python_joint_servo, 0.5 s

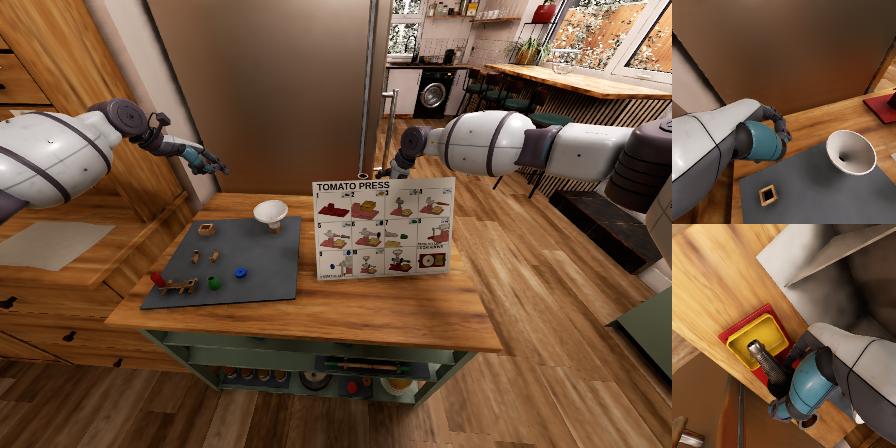R joints 121 47 -108 77 -72 54 19, 923 -299 130, 79 28 -55, -60 18 -78, 44, tips 21 14 153, 22 102 155, 9 54 93. L joints 105 44 -69 68 90 -67 18, 917 282 219, -20 -33 -92, -97 18 15, 0, tips 45 -95 117, 41 -136 150, 7 -50 80. Torso joints 448. Base. Head -10 41. Camera 215 -14 592, 75 -13 -65, -17 -99 0
right.servo_j([2.114, 0.818, -1.887, 1.343, -1.251, 0.936, 0.339])
right.gripper.move(0.044)
right.move_thumb(0.021, 0.014, 0.153)
right.move_index(0.022, 0.102, 0.155)
right.move_middle(0.009, 0.054, 0.093)
left.servo_j([1.837, 0.773, -1.205, 1.185, 1.570, -1.167, 0.311])
left.gripper.move(0.000)
left.move_thumb(0.045, -0.095, 0.117)
left.move_index(0.041, -0.136, 0.150)
left.move_middle(0.007, -0.050, 0.080)
torso.move(0.448)
base.move(0.000, 0.000, 0.000)
head.move(-0.167, 0.714)

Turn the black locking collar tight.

right.servo_j([2.124, 0.859, -1.927, 1.447, -1.405, 0.787, 0.416])
right.move_middle(0.009, 0.054, 0.092)
left.move_thumb(0.044, -0.096, 0.117)
left.move_index(0.040, -0.135, 0.150)
